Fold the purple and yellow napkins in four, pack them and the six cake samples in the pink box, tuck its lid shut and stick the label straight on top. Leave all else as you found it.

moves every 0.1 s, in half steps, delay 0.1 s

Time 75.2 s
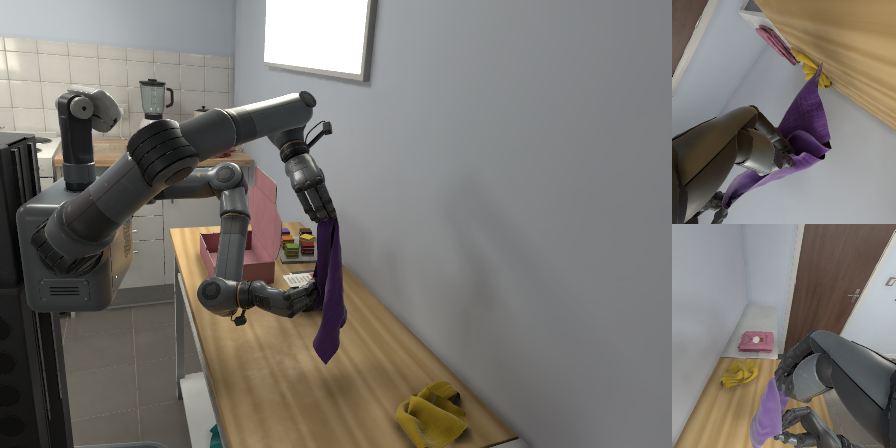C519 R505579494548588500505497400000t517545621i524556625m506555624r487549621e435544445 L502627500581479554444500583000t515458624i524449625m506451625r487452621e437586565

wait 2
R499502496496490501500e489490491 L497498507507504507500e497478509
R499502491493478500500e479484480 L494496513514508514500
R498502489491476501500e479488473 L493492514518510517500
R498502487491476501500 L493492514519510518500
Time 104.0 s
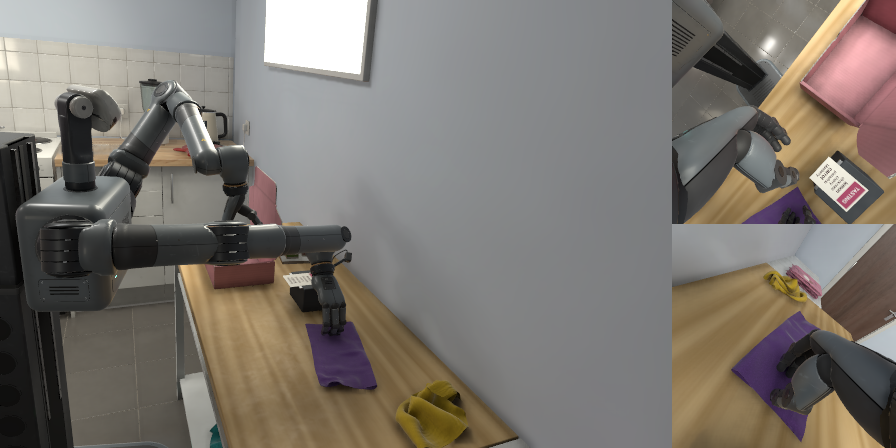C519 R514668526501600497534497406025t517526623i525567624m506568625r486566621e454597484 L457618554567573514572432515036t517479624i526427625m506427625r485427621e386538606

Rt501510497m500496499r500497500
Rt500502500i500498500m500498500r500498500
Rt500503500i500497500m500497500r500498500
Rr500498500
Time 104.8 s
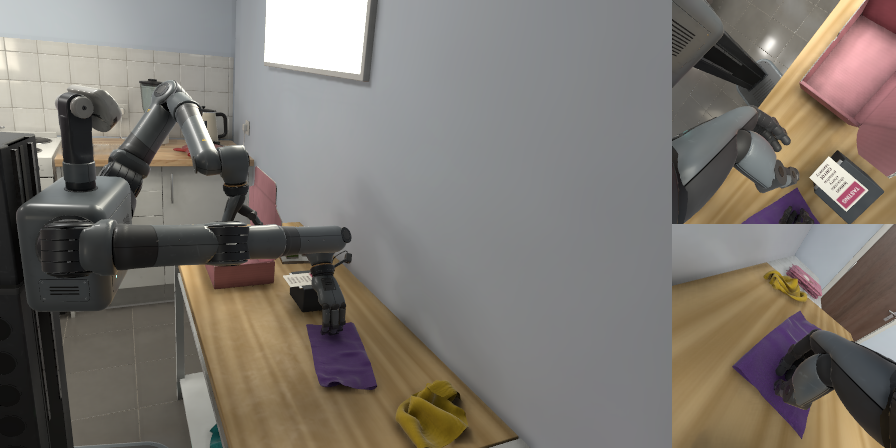C519 R514668526501600497534496406009t518537622i525561624m506563624r486561621e454597484 L457618554567573514572432515036t517479624i526427625m506427625r485427621e386538606

Rt500504499i500497499m500498500
Rr500496500
Rt500502500i500498499
Rt500498501
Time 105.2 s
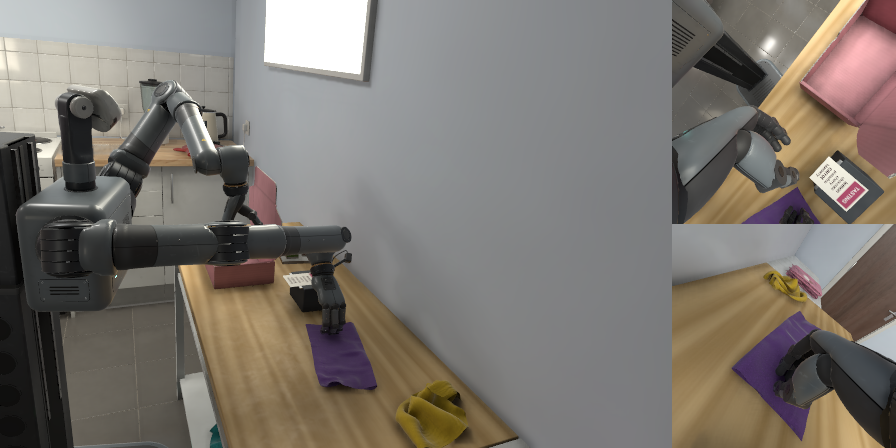C519 R514668526501600497534497406006t517538622i525560624m506561624r486558621e454597484 L457618554567573514572432515036t517479624i526427625m506427625r485427621e386538606

Ri500502501m500501500
Rt500496501
R500496500498500501500t499493501i500502501r500504500
R498490501497500499500t499491501i500502500m500502500r499506500
R498490501t499488501i501507500m500507500r499508500
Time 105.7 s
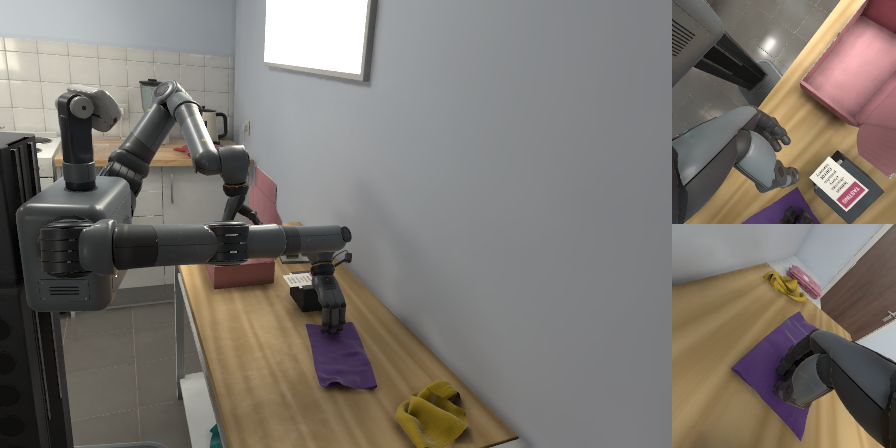C519 R514668526501600496534496406011t517534623i525561624m506562624r486559621e454597484 L457618554567573514572432515036t517479624i526427625m506427625r485427621e386538606

Rt500489500i501510500m500510500r499509500
R502498499t500492500r499510500
hold
R500504500i500502500
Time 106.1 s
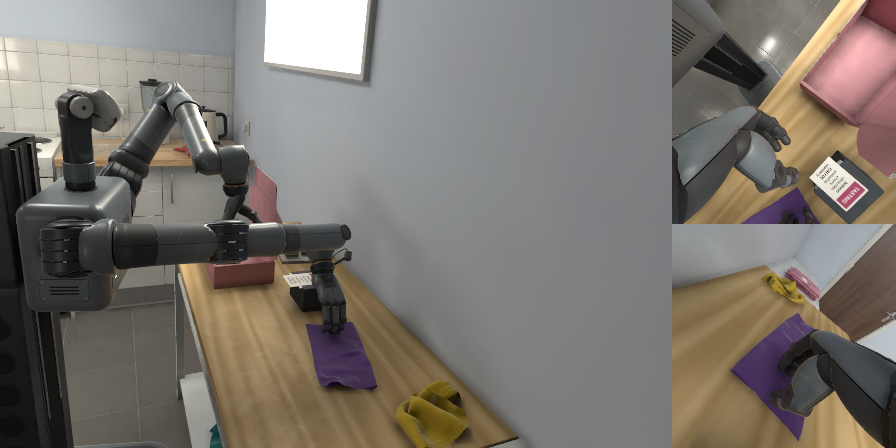C519 R514667526501600496534495406032t517522623i526571624m506571624r485570621e454596484 L457618554567573514572432515036t517479624i526427625m506427625r485427621e386538606

R498510501
R500512500
R500510500
R499510498
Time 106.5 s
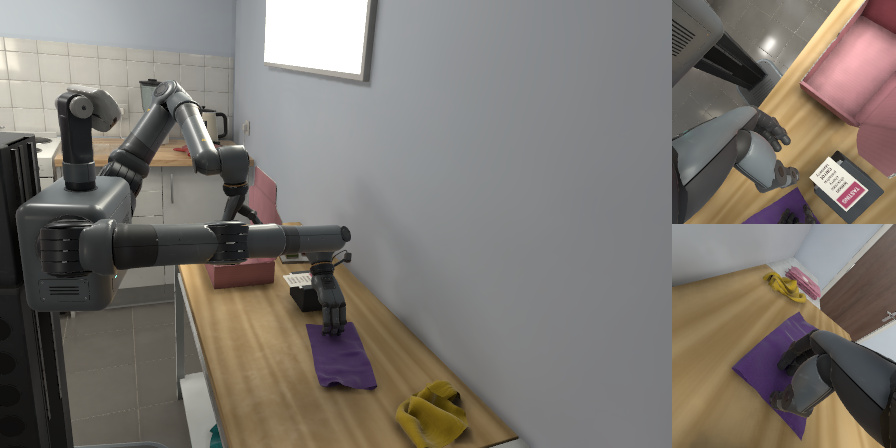C519 R514668526502600496534495406034t516522623i526572624m506572624r485572621e453597484 L457618554567573514571432515036t517479624i526427625m506427625r485427621e386538606

hold
hold
Rm500501500r500497500
Rt501505500i500497500m500499500r500495500
Rt500500501i500501500m500501500r500498500
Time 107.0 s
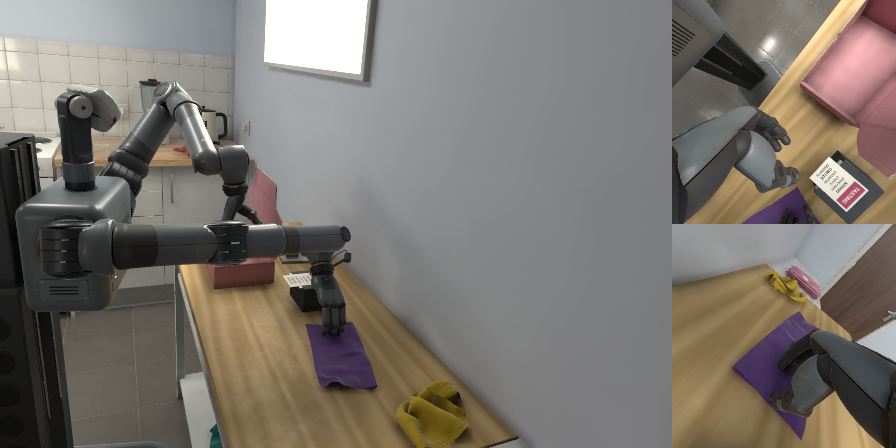C519 R514668526502600496534496406034t517522623i526572624m506572624r485572621e453597484 L456618554567573514571432515036t517479624i526427625m506427625r485427621e386538606

Rt501506499i500497499m500499500r500497500
Rt500500501i500499500r500502500
Rt500503500r500498500
Rt501508499i500496500m500498500
Rt500501500i500498500m500497500r500499500
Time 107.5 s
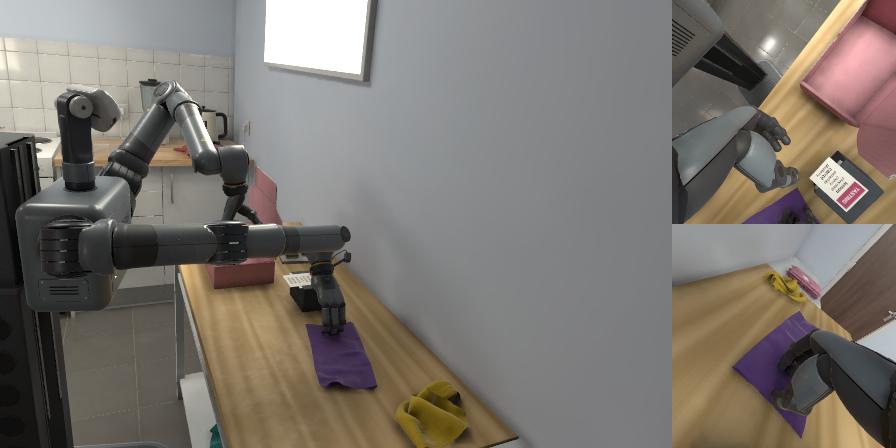C519 R514668527502600496534496406030t517524623i526570624m506571624r485569621e453597484 L456618554567573514571432515036t517479624i526427625m506427625r485427621e386538606

Rt501506499i500498500m500499500r500498500
Rt500498501i500501501r500501500
Ri500501500r500498500
Rt500504499i500497499m500498500r500497500
Rt500500501i500498500m500497501r500499500
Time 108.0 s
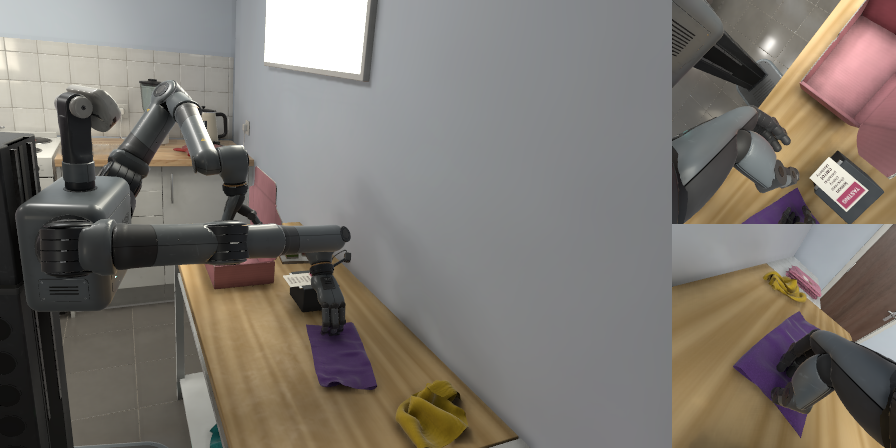C519 R514668527502600496534496406025t517527623i525568625m506570624r486567621e453597484 L456618554567573514571432515036t517479624i526427625m506427625r485427621e386538606

R502510499t500503499i500498500m500500501r500498500
Rt500498501i500501501m500500501r500501500
Rt501501500i500499500m500499500r500498500
Rt501505499i500497499m500497499r500497500
Rt501507499i500495499m500497499
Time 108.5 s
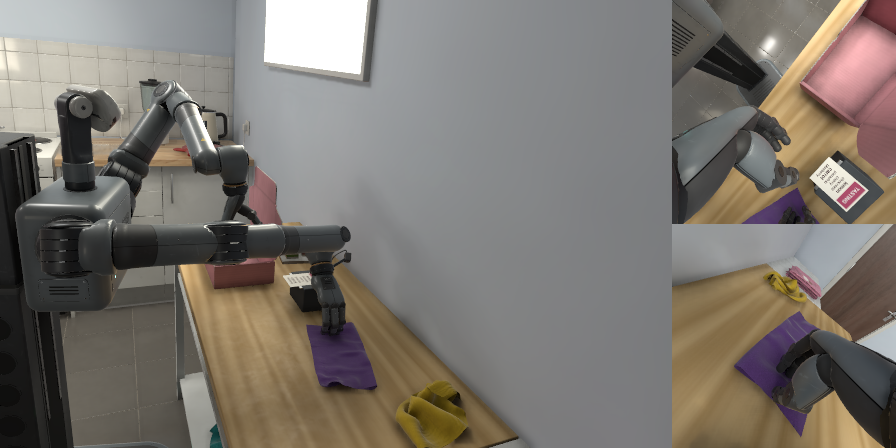C519 R514668527502600496534496406022t516529623i525566625m506568625r486565621e453597484 L456618554567573514571432515036t517479624i526427625m506427625r485427621e386538606

Rt501510498i500494499m500496499r500497500
Rt502513496i499493498m500496498
Rt501510497m500496499r500498500
Rt501505499i500497499r500498500
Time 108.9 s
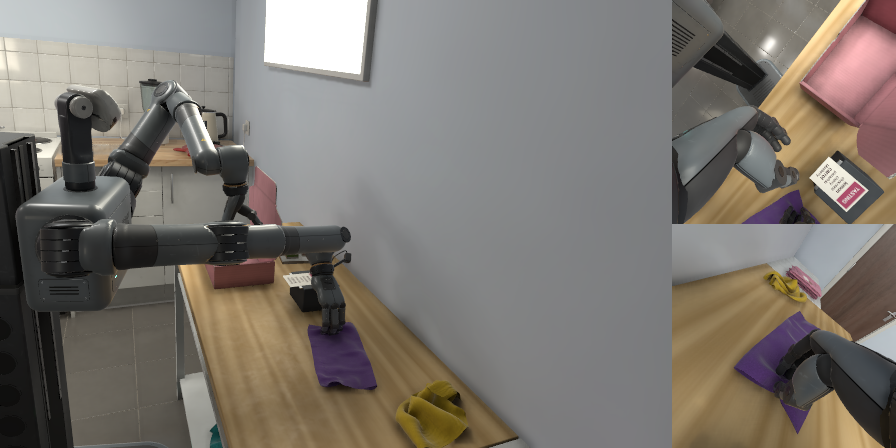C519 R514668527502600496534496406008t517538621i525560623m506564624r486561621e453597484 L457618554567573514571432515036t517479624i526427625m506427625r485427621e386538606

Rt500498501i500500501
Rt499496502i500501501m500500501r500498500
Rt499494502i500502501
Rr500498500
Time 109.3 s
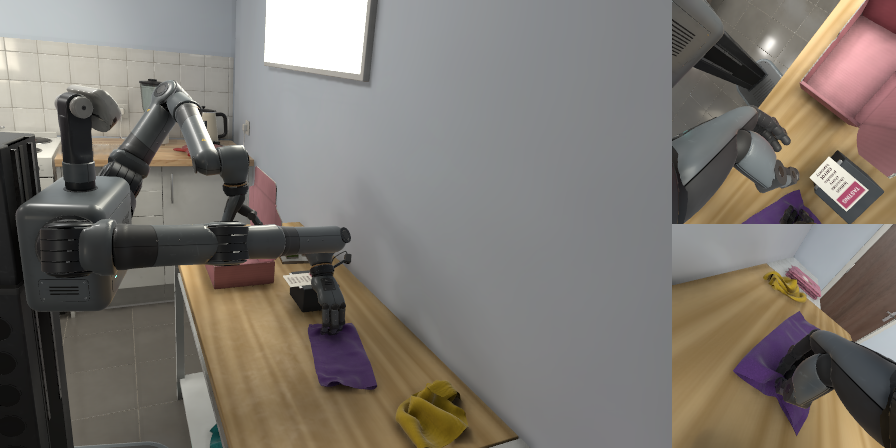C519 R514669526502600496534495406003t518541620i525558623m506562623r486559621e453597485 L457618554567573514571432515036t517479624i526427625m506427625r485427621e386538606

Rt499495502
Rt499495502i500502501
hold
Rt500499500i500499500m500499500
Rt500503499i500497499m500498500r500499500
Rt501511497i499492498m500496499
Rt502519492i499488496m500494498
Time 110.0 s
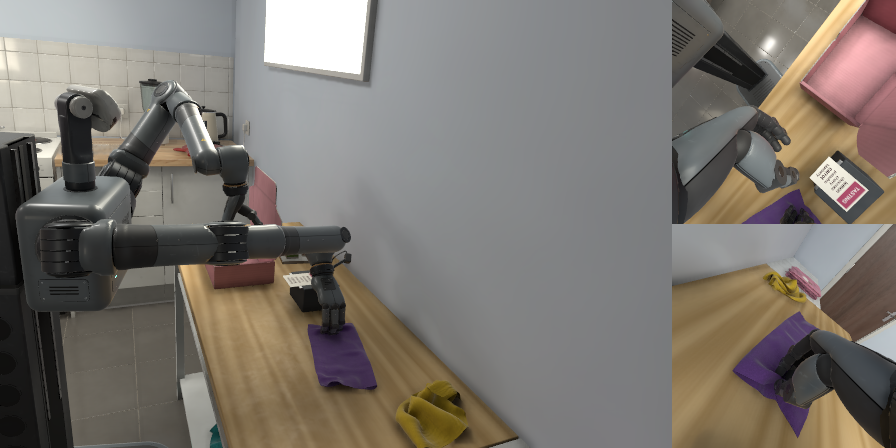C519 R514669526502600496534495406005t517539621i525559624m506561624r487557621e453597485 L457618554567573514571432515036t517479624i526427625m506427625r485427621e386538606

Rt503521490i499487495m500493497
Rt503521490i499486494m500493498r500498500
R500502500
R500498500
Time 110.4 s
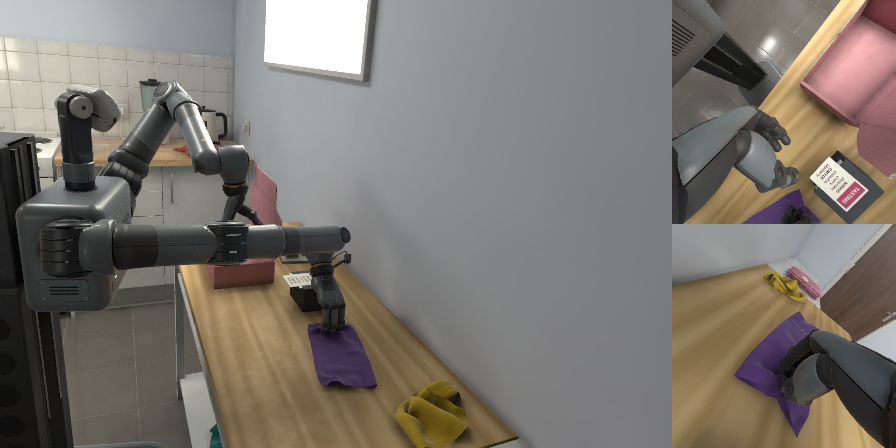C519 R514669526502600495534495406000t517545620i524557623m506557623r487556621e453597485 L457618554567573514571432515036t517479624i526427625m506427625r485427621e386538606

R502490499t504520490i499484494m500493498r500498500
R501482497m500493497
R499476498
R498474501t504521489i499483493m500493497r500499500
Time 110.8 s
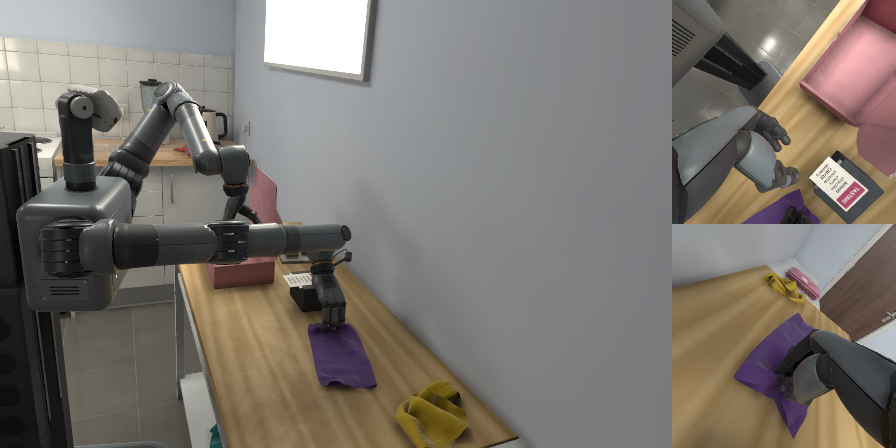C519 R514667526501600496534495406000t517545620i524557624m506556623r487554621e454596484 L457618554567573514572432515036t517479624i526427625m506427625r485427621e386538606

R498482501r500499500
R500492500
hold
hold
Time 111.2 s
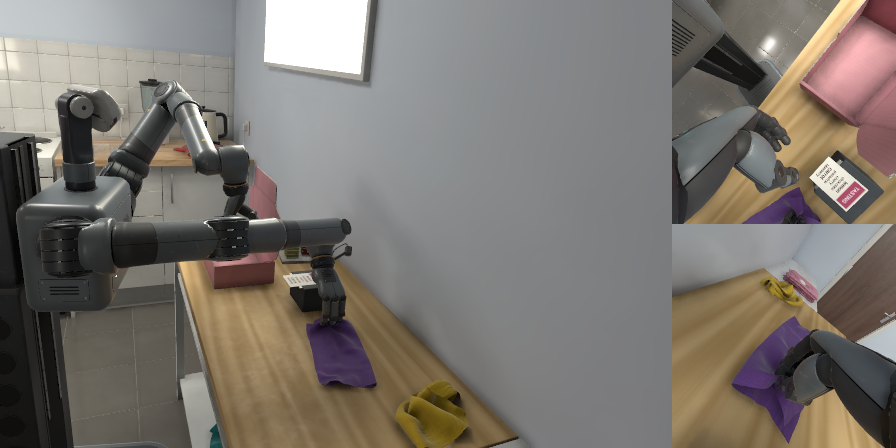C519 R514663526501600496534495406000t516545620i524556624m506556623r487553621e454594483 L457618554567573514572432515036t517479624i526427625m506427625r485427621e386538606

R500512500m500493497
R500522500
R500524500
R500520500
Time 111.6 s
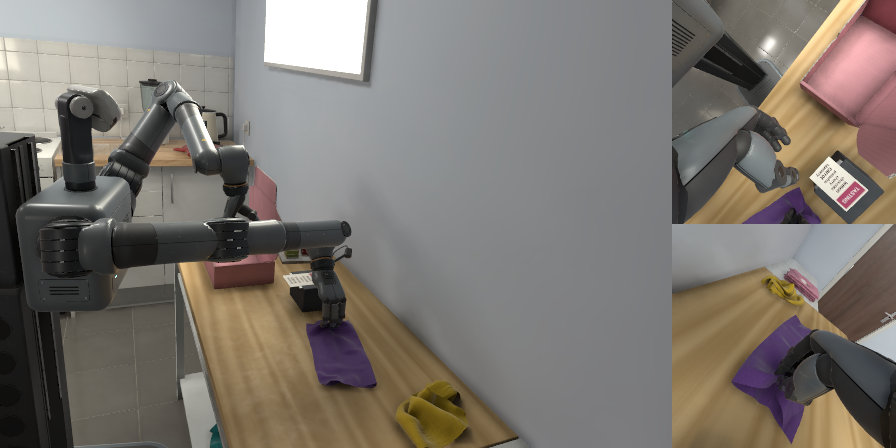C519 R514665526501600496534495406000t516545620i524556624m506556623r487553621e454595484 L457618554567573514572432515036t517479624i526427625m506427625r485427621e386538606

R500516500t504522489
R499512498t504521490
Rt503514494i499488495m500495498r500501500
R500506500t502500500i500497499m500501500r500505500
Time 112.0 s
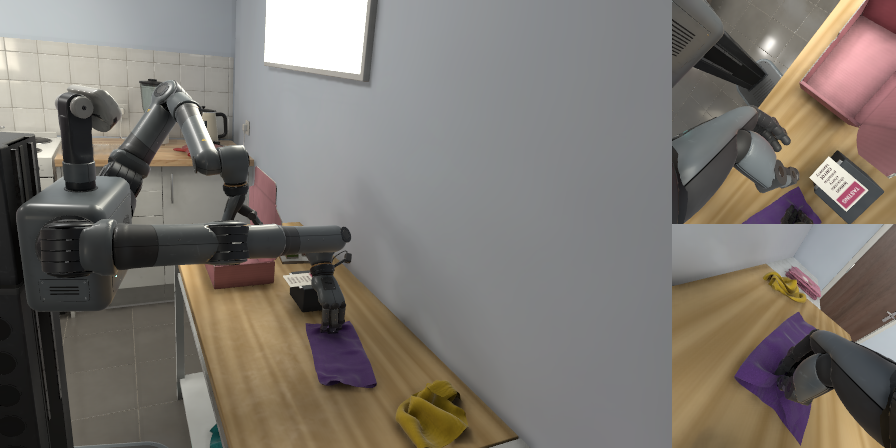C519 R514668526502600496534495406000t516545620i524556624m506556623r487553621e453597484 L457618554567573514572432515036t517479624i526427625m506427625r485427621e386538606

Rt501487503i500505500m500505501r499508500
Rt501485503i501506500m500506501r499508500
Rt501485503i501507501m500506501
Rt500487503m500505501r500503500
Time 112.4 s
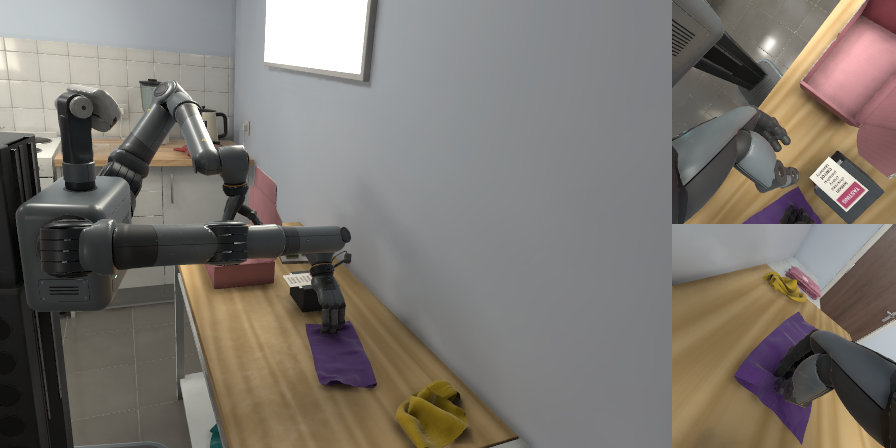C519 R514668526502600495534495406004t517539622i525559624m506559624r486559621e453597485 L457618554567573514572432515036t517479624i526427625m506427625r485427621e386538606

Rt500488503i500501501
Rt499486502i500502500m500503500r500504500
Rt499486502
Rt499487501m500501500
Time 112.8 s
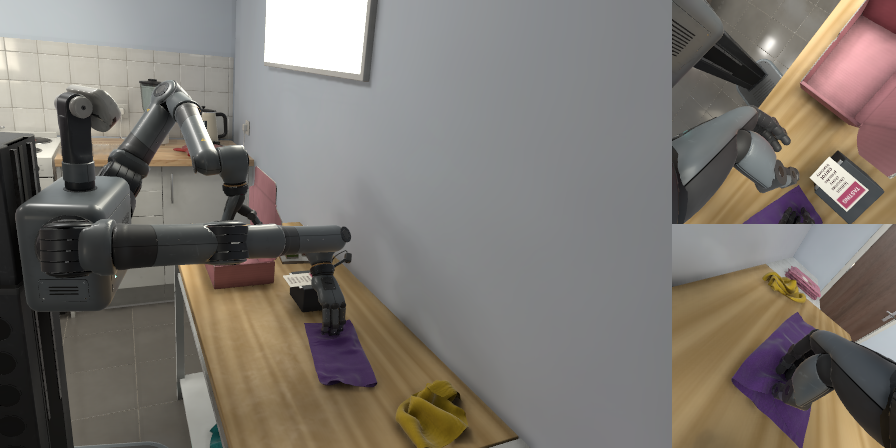C519 R514668526502600496534495406016t518532623i525563625m506564625r486563621e453597484 L456618554567573514571432515036t517479624i526427625m506427625r485427621e386538606

Rt499489501
Rt499488501i500503500m500502500r500503500
Rt499489501m500503500
Rt500489500i500504500m500503500r500503500
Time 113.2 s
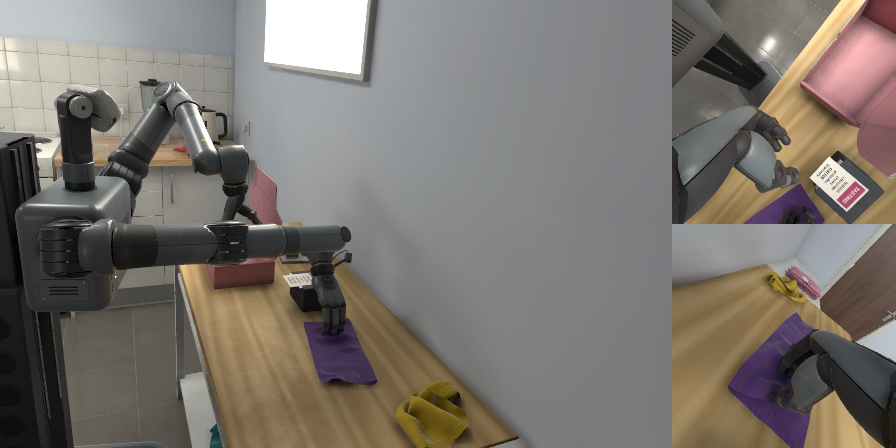C519 R515668526502600496534496406024t517525624i525565625m506566625r486566621e453597484 L456618554567573514571432515036t517479624i526427625m506427625r485427621e386538606

Rt500488500i500504500m500504500r500504500
Rt500490500
hold
Rt500493500i500503500m500503500r500503500
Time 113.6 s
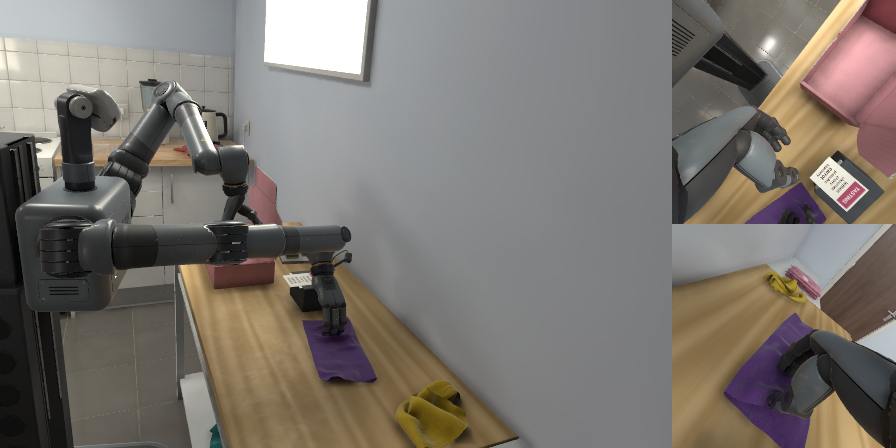C519 R515668526502600496534496406036t517518623i526570625m506570625r485570621e453597484 L456618554567573514571432515036t517479624i526427625m506427625r485427621e386538606

Rt500494500
R498508501t500495500
R498502501t500498501i500499500m500499500r500499500
R498496501t501506500i500496499r501493500
R498488501t501512499i500494499m500497499
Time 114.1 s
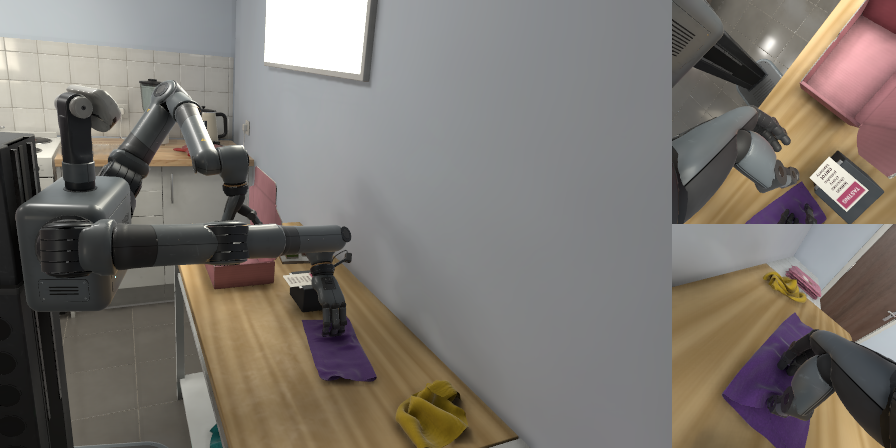C519 R514668526501600496534496406042t517515623i526573625m506573625r485573621e454597484 L457618554567573514571432515036t517479624i526427625m506427625r485427621e386538606

R498478501t501515498i499493499m500497499
R500470500t500501500i500504500m500502500r500505500
R499468498i501506501
R499480498
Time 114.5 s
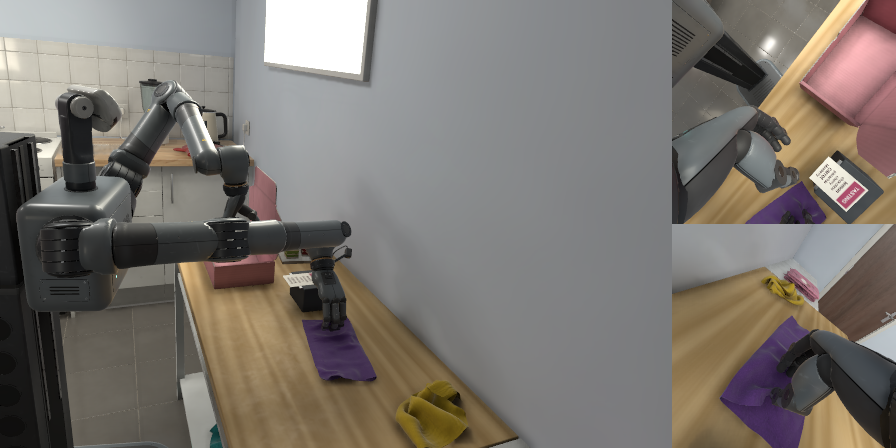C519 R514664526502600496534495406025t517527622i525567624m506570624r486567621e454594484 L457618554567573514572432515036t517479624i526427625m506427625r485427621e386538606

R500492500
hold
hold
R498500504500486500500t500498500i500501500m500501500r500502500
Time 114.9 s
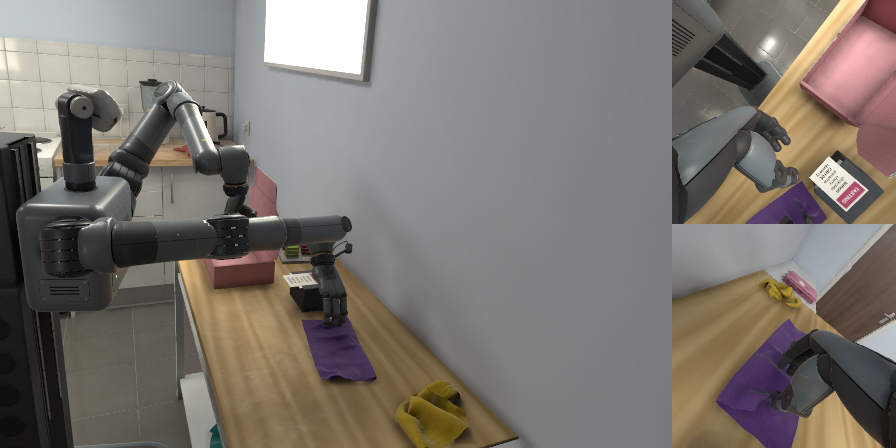C519 R514661526501600496534495406036t517521623i526573625m506573624r485573621e454593483 L457618554567573514572432515036t517479624i526427625m506427625r485427621e386538606

R497498507500474500500t500497500i500503500m500503500r500503500 L500500500
R497496507500468500500
R497496507500468500500t500497500r500502500
R497496507500468500500i500502500m500502500r500502500
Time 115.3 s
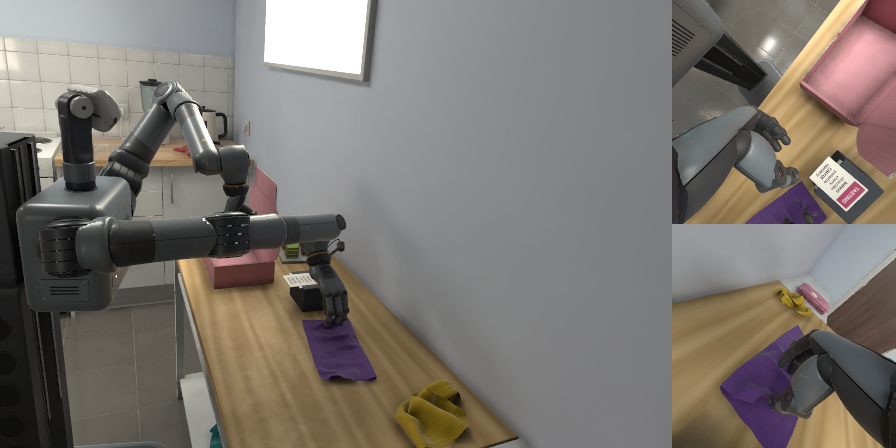C519 R514661528502600496551495414041t517518623i526576625m506576624r485576621e455590479 L457618554567573514572432515036t517479624i526427625m506427625r485427621e386538606

R498496508500468500500t500497500i500502500m500502500r500503500
R497498509500468500500i500502500m500502500
R496498508499470503500t500497500i500502500m500502500r500502500
R497496507499470503500i500502500m500502500r500502500
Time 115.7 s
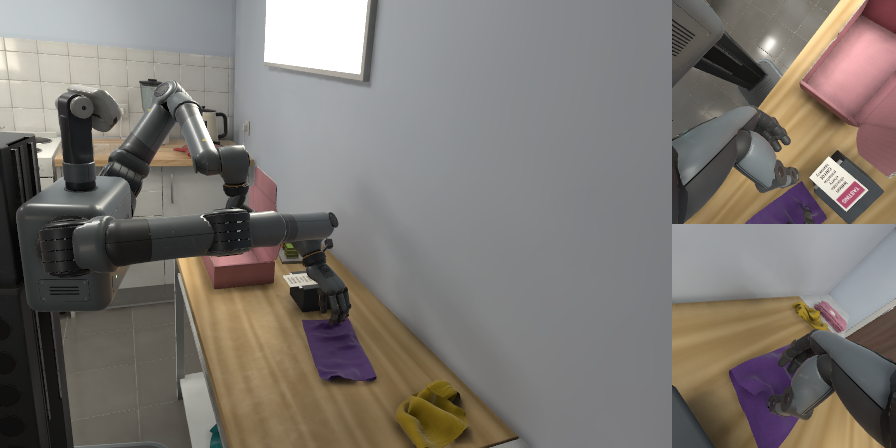C519 R513660530503600496571496429046t517516623i526578625m506578624r485578621e456587473 L457618554567573514572432515036t517479624i526427625m506427625r485427621e386538606

R498496508500468500500t500498500i500502500m500502500r500502500
R497496507502468499500t500498500i500503500m500503500r500502500
R496496508500468500500t500498500r500502500
R497496509500468500500t500497500i500503500m500503500r500503500
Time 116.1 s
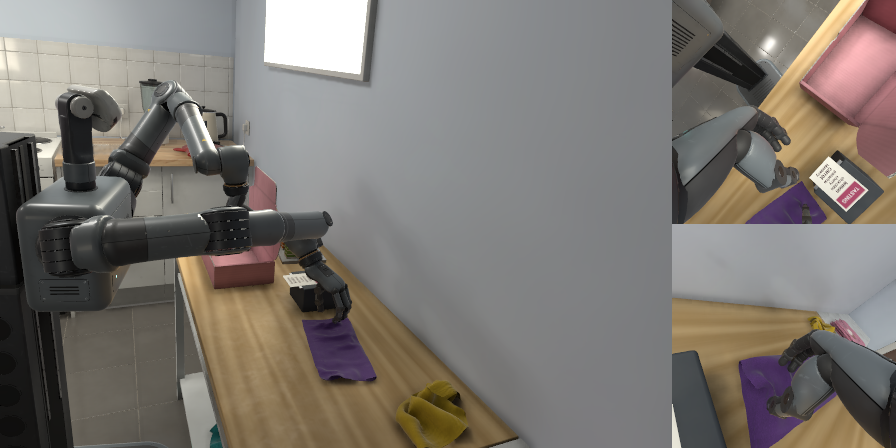C519 R512659531503600497585496448051t517513623i527580625m506581624r484580621e456584468 L457618554567573514572432515036t517479624i526427625m506427625r485427621e386538606

R498498508501470502500
R497502507501470502500t500497500i500502500m500502500r500502500
R497508507500470500500i500502500m500502500r500502500
R499510506500470500500t500498500i500502500m500502500r500502500
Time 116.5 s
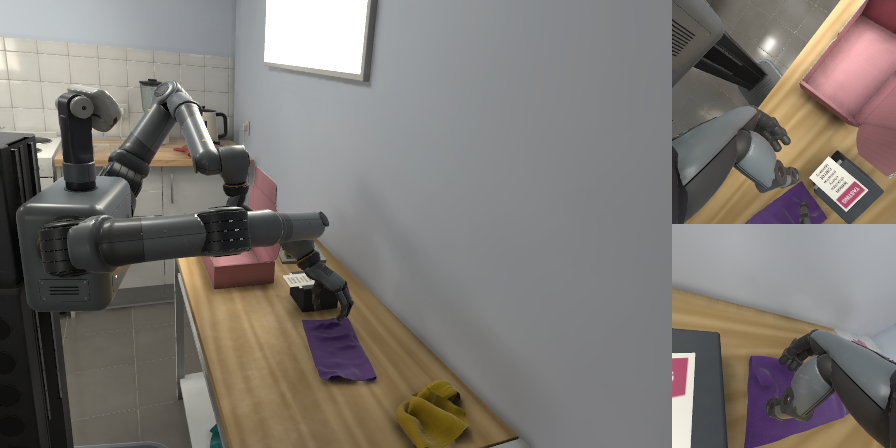C519 R512660533503600498595497470056t517511623i527583625m506583624r484583621e457583463 L457618554567573514572432515036t517479624i526427625m506427625r485427621e386538606

R499510506500470500500t500498500i500502500m500502500r500502500
R499510506500472500500t500498500i500502500m500502500r500502500
R499510506501472502500t500498500i500502500m500502500r500502500
R499510506501470502500t500498500i500502500m500502500r500502500
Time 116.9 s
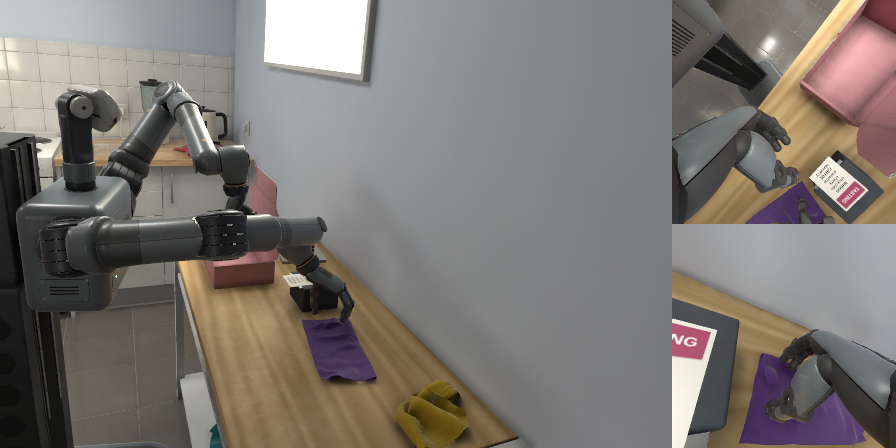C519 R512662535503600499600497492060t517509623i527585625m506585624r484585621e457583458 L457618554567573514572432515036t517479624i526427625m506427625r485427621e386538606

R499510506502470499500t500498500i500502500m500502500r500502500
R499510506502472499500t500498500i500502500m500502500r500502500
R499510506500474500500
R499510506500482500500
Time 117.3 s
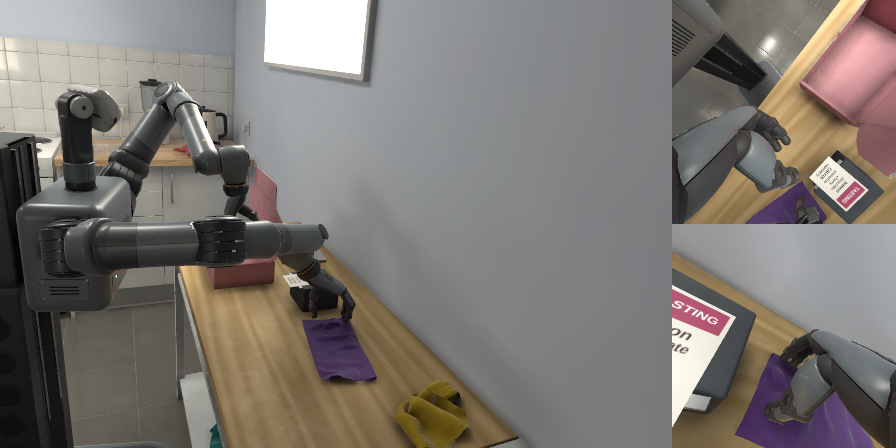C519 R511664536503600500599497514065t516507623i527587625m506588624r484588621e457584454 L457618554567573514572432515036t517479624i526427625m506427625r485427621e386538606

R501512502
R502514499
R500514500
R500514500
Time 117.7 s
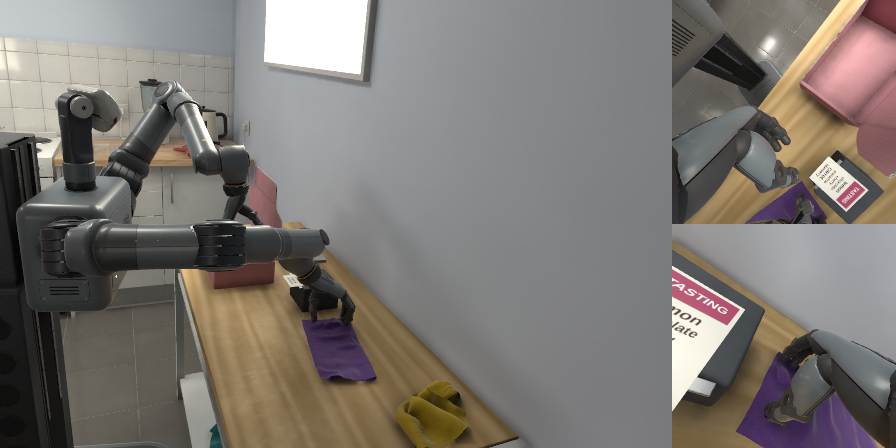C519 R512667536503600500598497520065t516506623i527588625m506588624r484588621e457586453 L457618554567573514572432515036t517479624i526427625m506427625r485427621e386538606

R500512500
hold
R497506499
hold
Rt501499501
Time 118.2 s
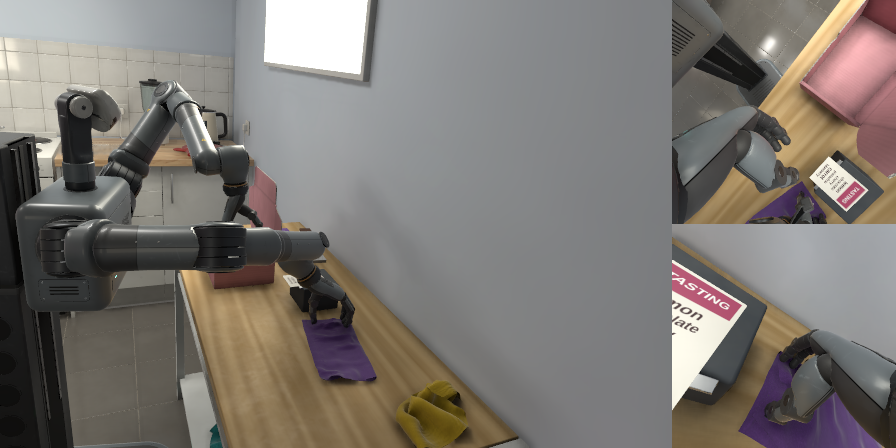C519 R511668536503600500598497519065t516507623i527588625m506588624r484588621e457587453 L457618554567573514572432515036t517479624i526427625m506427625r485427621e386538606

Rt501497501i500502500m500502500r500502500
R497506499500502500500t501496500
R497506499500504500500t501495500i500502500m500502500r500502500
R496506501500504500500t501494500i500502500m500502500r500502500
R494506502499504498500t501493500i500503500m500503500r500503500
R494506502499504498500t501494500i500503500m500503500r500503500
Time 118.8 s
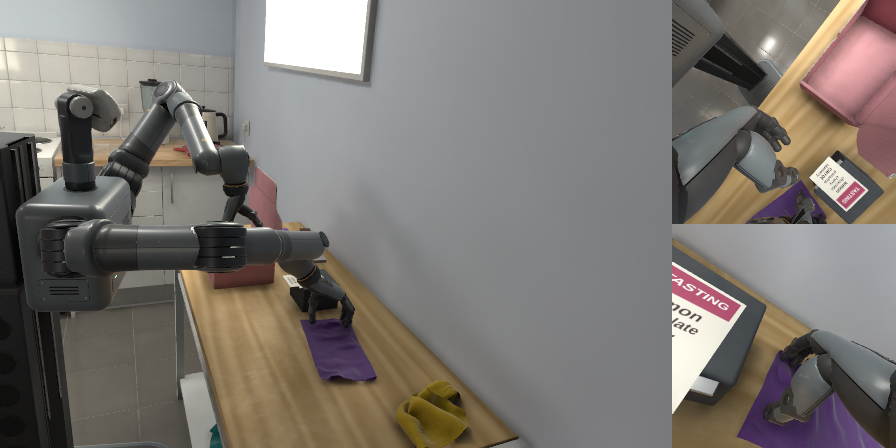C519 R511668536502600500598498517070t517503624i527590625m506590624r484590621e457587453 L457618554567573514572432515036t517479624i526427625m506427625r485427621e386538606

R496506501t501493499i500504500m500504500r500504500
R496506501500504500500
R496506501t501494499i500504500m500504500r500504500
R494506502499504498500
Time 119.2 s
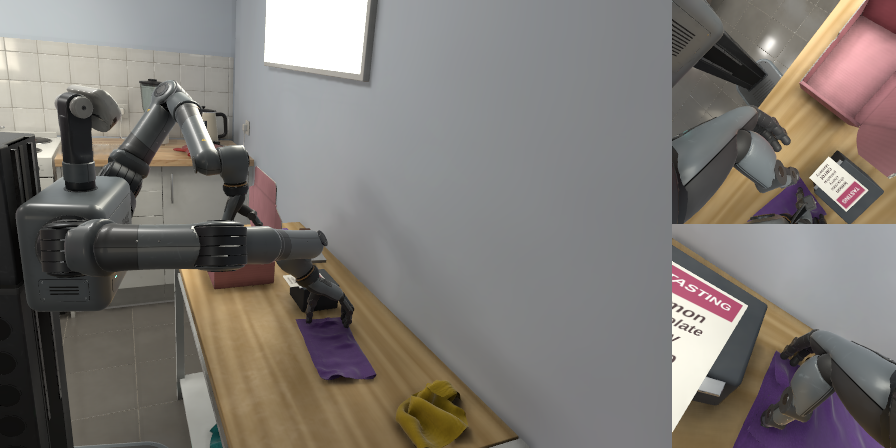C519 R510668536502600500599498515081t517497623i528594625m506594624r483594621e457587454 L457618554567573514572432515036t517479624i526427625m506427625r485427621e386538606

R493504500499504498500
Rt501499500
Rt501500500
Rt501501501
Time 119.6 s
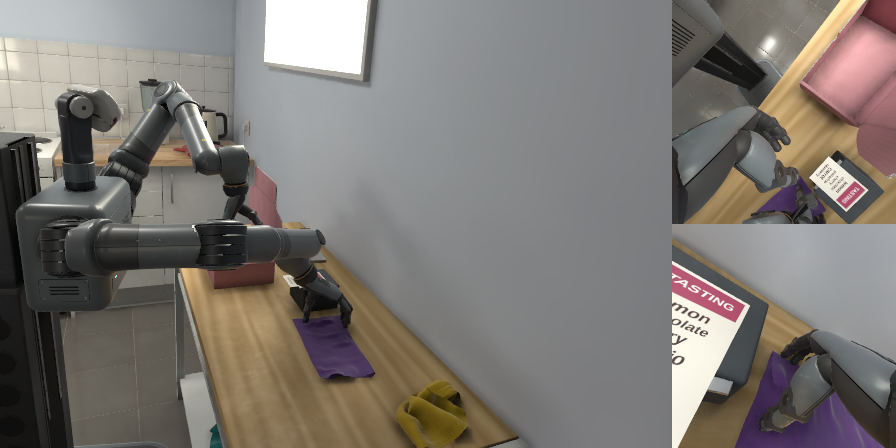C519 R509668537502600500599498513087t517493623i528597625m506597624r483597621e457586455 L457618554567573514572432515036t517479624i526427625m506427625r485427621e386538606

Rt500502501
Rt500503501
R500498500t500502500m500499500r500499500
R500490500t500508501i500497500m500498500r500494500
R496482498500500500500t500519502i499491501m500494500
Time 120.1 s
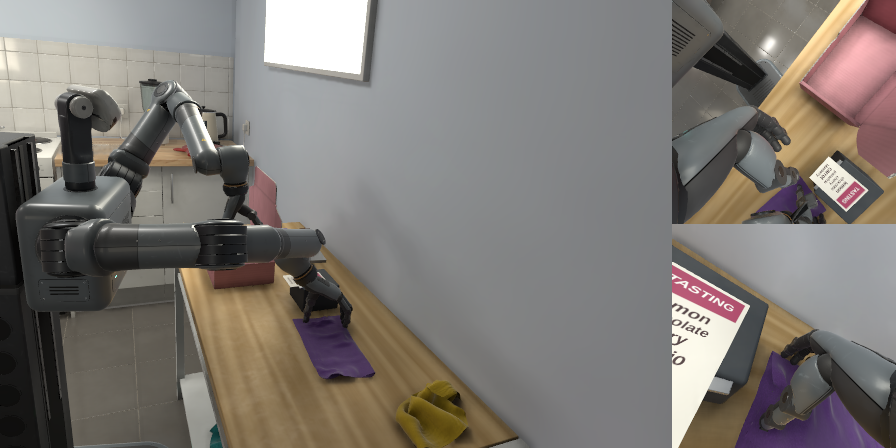C519 R509668537502600500599498513085t517495624i528597625m506597624r483597621e457586455 L457618554567573514572432515036t517479624i526427625m506427625r485427621e386538606

R492476498501500502500t501530500i499483501m500490500
R489478498t501532498i499482501m500489500r500497500
R489484498t500491498i500502499m500499500r500499500
Rt499486499i500503499m500498500r501494500
